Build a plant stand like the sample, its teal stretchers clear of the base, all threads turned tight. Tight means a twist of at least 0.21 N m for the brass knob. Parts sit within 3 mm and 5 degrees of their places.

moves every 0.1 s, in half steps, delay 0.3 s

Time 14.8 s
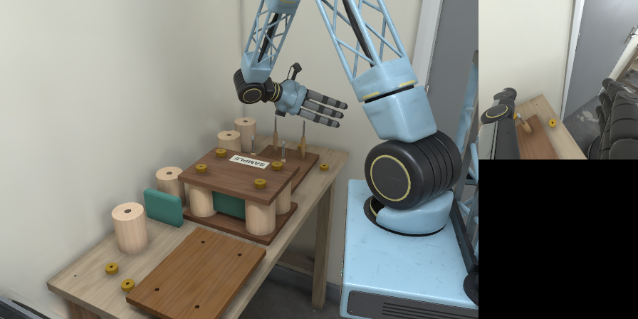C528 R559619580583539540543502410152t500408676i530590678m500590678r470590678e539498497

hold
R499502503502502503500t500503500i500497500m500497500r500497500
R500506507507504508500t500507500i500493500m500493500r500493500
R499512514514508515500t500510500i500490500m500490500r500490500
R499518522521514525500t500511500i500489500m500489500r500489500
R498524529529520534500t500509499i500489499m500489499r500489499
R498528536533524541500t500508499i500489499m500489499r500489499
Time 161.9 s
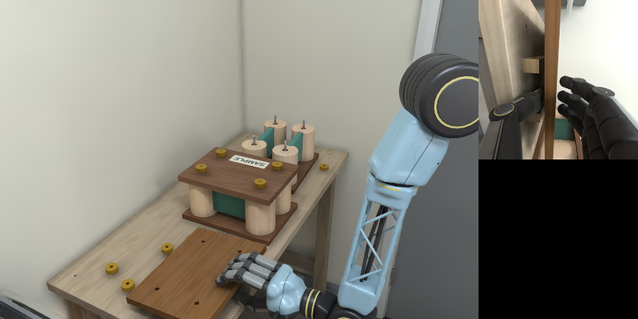C528 R489667437412503547497400502017t500466677i530509678m500507678r470508678e579553414

R502454499509500520500t500529489i500490495m500487494r500489495
R505452497514500524500i500488495m500485493r500488494
R505450497515500526500t500526490i500487494m500484492r500486493
R503444498514500529500t500524491i500485493m500482491
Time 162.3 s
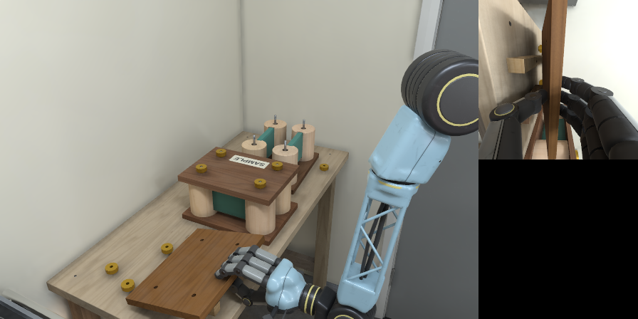C528 R489660437412495547504400498013t500470675i530508677m500507678r470507677e579552412

R502444499515500530500t500524492r500484492
R502448499517500529500
R501454497516500528500
R502462499510500522500
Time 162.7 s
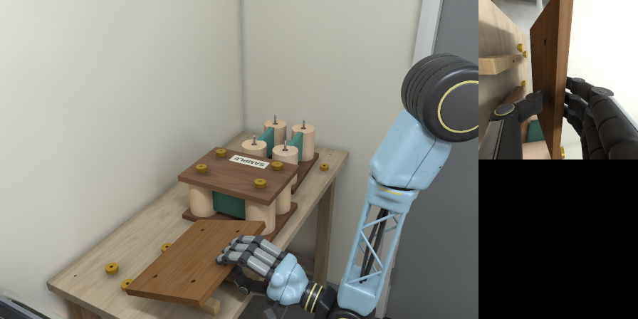C528 R490650437414477546520403489013t500472674i530510678m500509679r470509678e578554410

R501474502507500517500
R501486502
hold
hold
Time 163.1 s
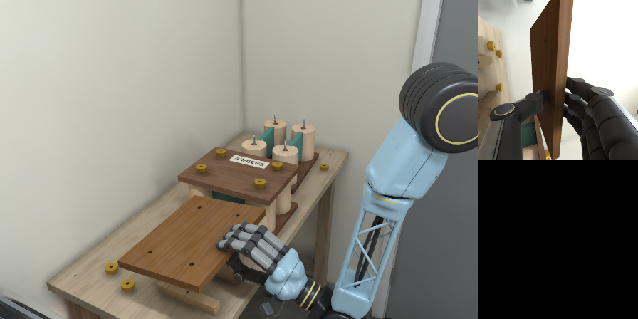C528 R490641436419460543535408482013t500472674i530509678m500509679r470509678e577557408

hold
hold
R503490510t500523493i500484492m500481490
R508482521
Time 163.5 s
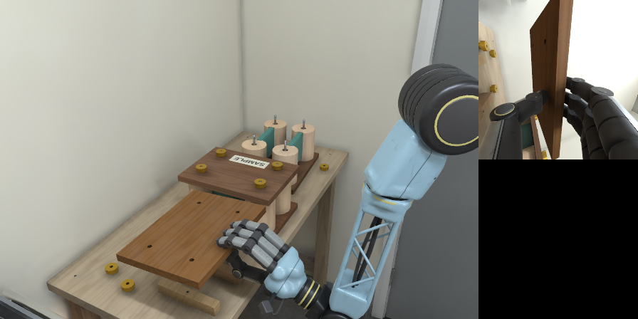C528 R490640436419460543536409481013t500472674i530509678m500509679r470509678e577557408

R518468543
R525458559
R531446577
R534440587
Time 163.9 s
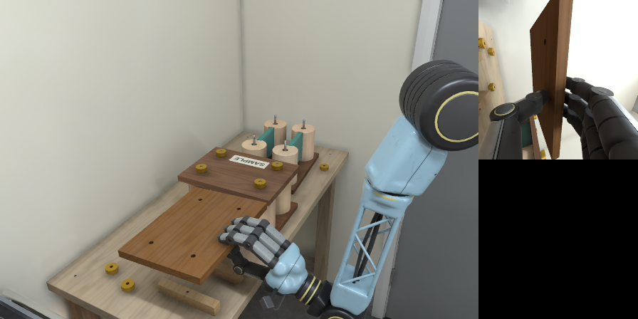C528 R493637442419460543536408481013t500472674i530509678m500508679r470509678e578554410

R537438592
R539438591503500505500
R538438589
R536440590503500505500
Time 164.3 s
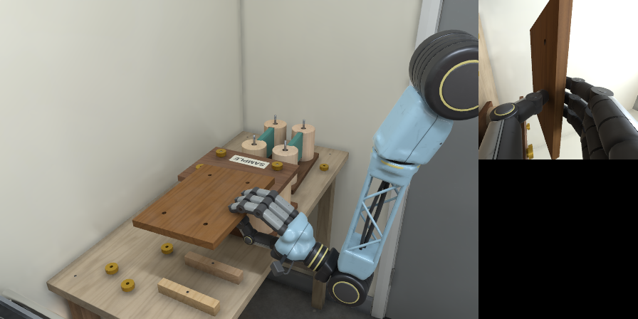C528 R499627457419460543536408481013t500472674i530509678m500508679r470509678e583543418

R538446593
R540458597
R541472599t500523493m500480490r500483491
R542484600503498505500
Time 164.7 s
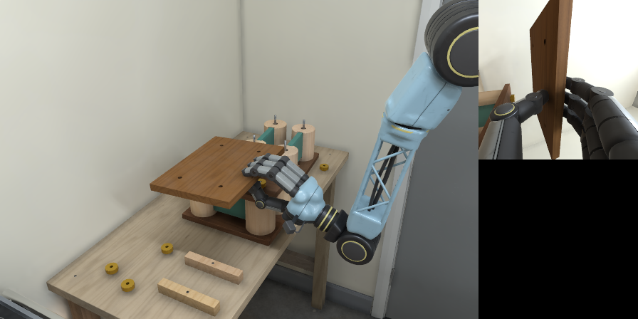C528 R507615478419459542536409481013t500472674i530509678m500508679r470509678e590534427

R543492605
R544494607
R543496605
R543496602
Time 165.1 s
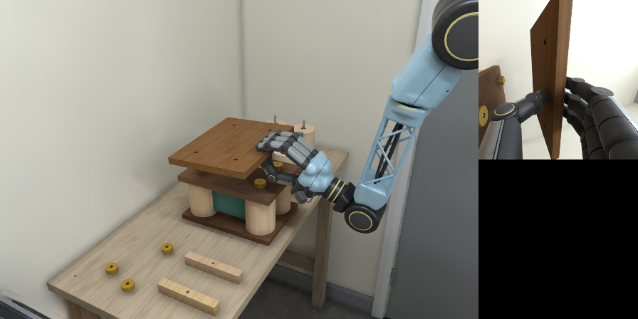C528 R516612499419458541537409481013t500471675i530509678m500508679r470508678e593532438

R543496605499500503500
R544496604
R545500606502498503500
R543504602t500522493i500484491m500480489
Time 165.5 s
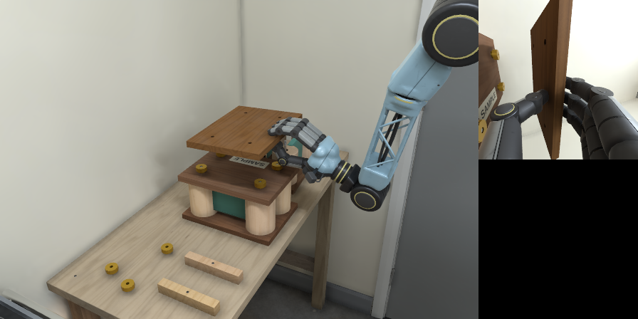C528 R523612518419459541537409481013t500471675i530509678m500508679r470508678e596534449

R543512602
R542520600
R541528599501500502500
R540534597
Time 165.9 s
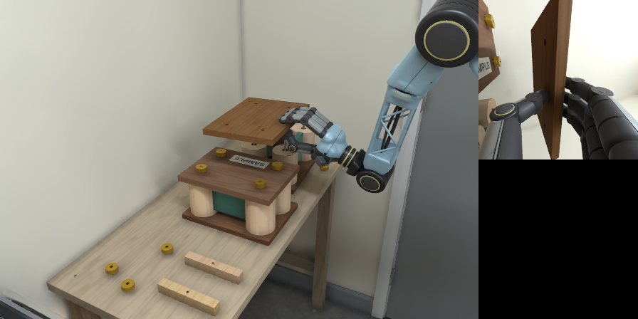C528 R532614539418458540537409482013t500471675i530509677m500508679r470508678e599539462

R542536596
R542536596500500504500
R539536595
R538534589502500503500
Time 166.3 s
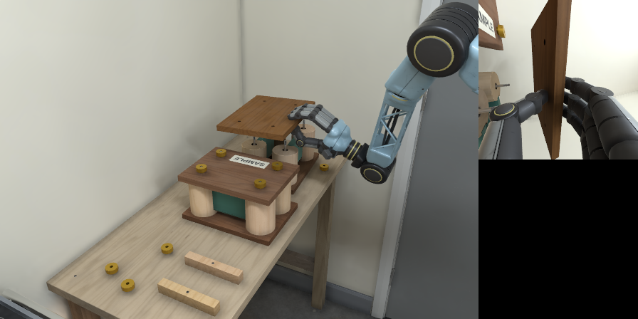C528 R540621559418459539537409482013t500471675i530508677m500507678r470508678e602549475

R530536571
R523536551501500502500
R511530526
R506522510
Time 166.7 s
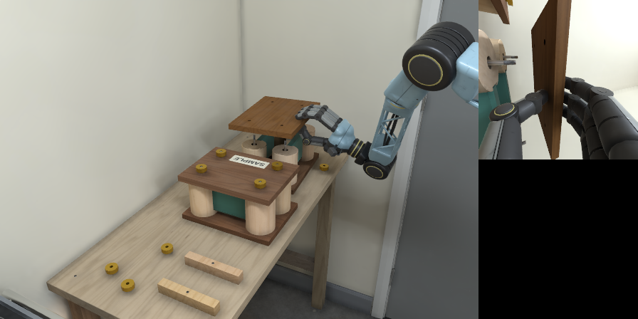C528 R547629578418459539537409482013t500471675i530508677m500507678r470508678e606560488

R500516500
R499510498
hold
hold
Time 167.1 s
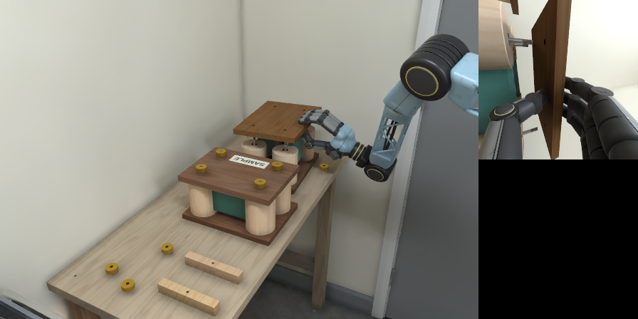C528 R549635581417460539537409483013t500471675i530508677m500507678r470508678e607566491

hold
hold
Rt500522494i500484492m500480489r500483491
R501494497
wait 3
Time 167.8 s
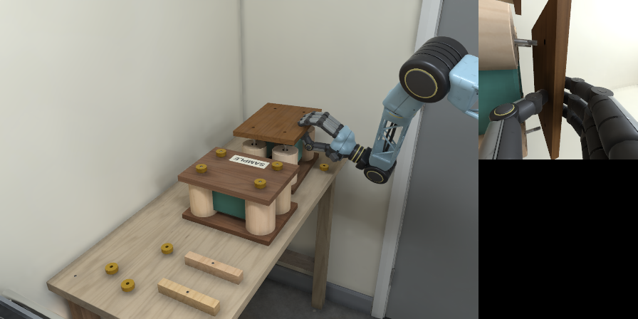C528 R549636581417460539537409483013t500471675i530508677m500507678r470508677e607566491

R501496502501498502500
R502496503501498497500
R502496503500500496500
R501500502
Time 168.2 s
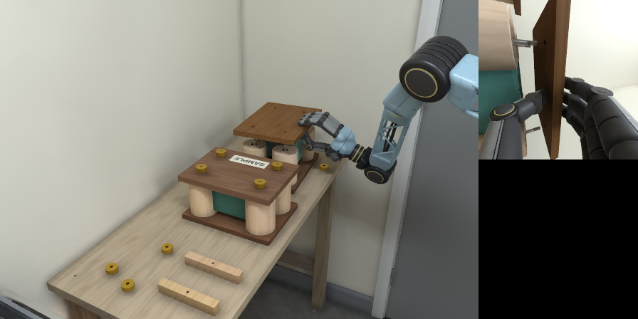C528 R549636581417460539536408483013t500470675i530508677m500507678r470507677e607566491

R500502500501500502500
R500506500
R500502500
R500500500
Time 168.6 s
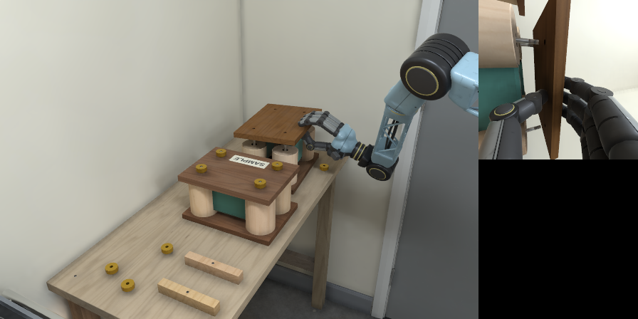C528 R549636582415464539533407484013t500470675i530508677m500507678r470507677e607565491

R500498500
hold
hold
hold
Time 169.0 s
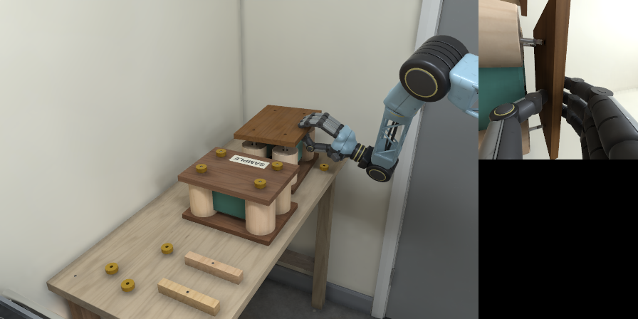C528 R549637582415464539533407484013t500470675i530508677m500507678r470507677e607566491

R500498500
R500502500501500502500
R502508499499500498500
R502512499497500495500
R501514497496500489500
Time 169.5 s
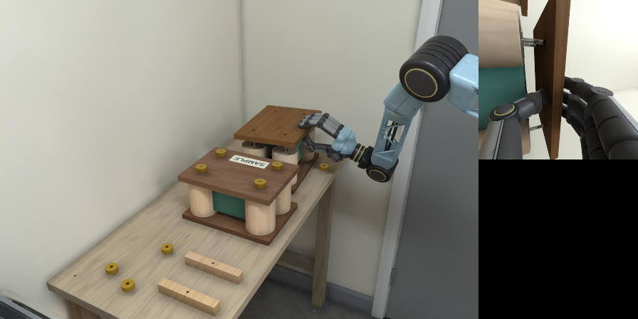C528 R549638582415464539532407484013t500470675i530508677m500507678r470507677e606566491

R502518499493500483500
R503518498492500482500
R503518498491500484500
R503514498494500490500t500525492i500488493r500486492
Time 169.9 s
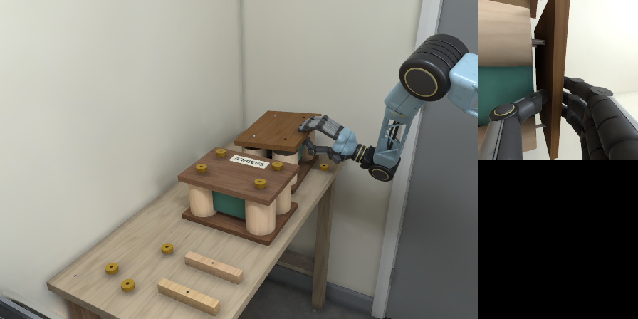C528 R549642582412474540523403488013t500470675i530507677m500506678r470506677e606564489

R503510498496500493500
R503510498
hold
hold
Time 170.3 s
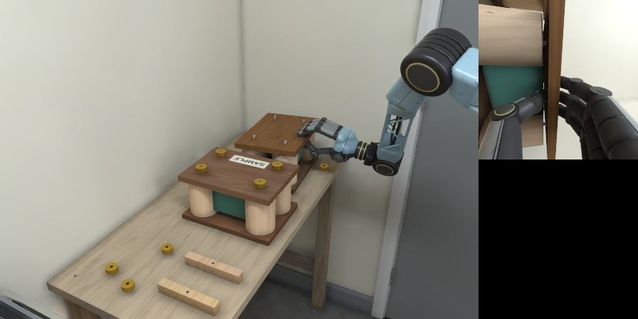C528 R549644582410484541515401493012t500469676i530505676m500505677r470505676e605561487

hold
R503506498498500497500t500513497i500494497m500491496r500493497
Rt500500499i500499500m500499500r500499500e497498495
Rt500499500i500501500m500501500r500501500
R503506498t500499500
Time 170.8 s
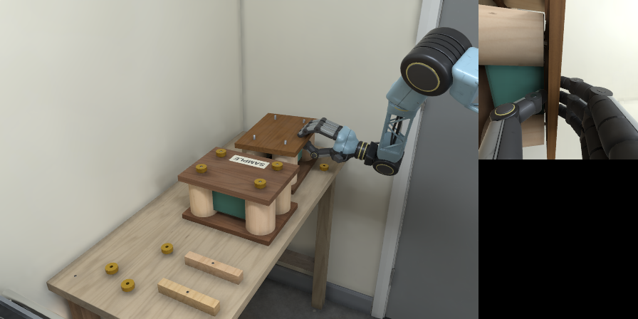C528 R549645582410485541514401493012t500470676i530506676m500505677r470505676e605561487

Ri500501500m500501500r500501500
Rt500500499i500502500m500502500r500502500
R508500498t500497499i500506500m500505500r500506500
R515500494t500493499i500515501m500513500r500514501
